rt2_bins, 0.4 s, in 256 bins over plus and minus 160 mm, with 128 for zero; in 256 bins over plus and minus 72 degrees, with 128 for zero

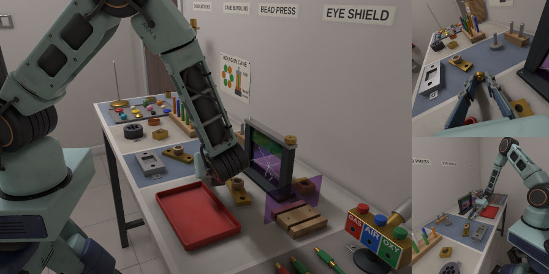R 408 175 21, -13 84 -52, 99 15 0, 26. Base. Camera 399 -592 461, 1 91 -41, 100 -2 -1

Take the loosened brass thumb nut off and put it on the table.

0 128 128 128 129 127 128 185 128 128 128
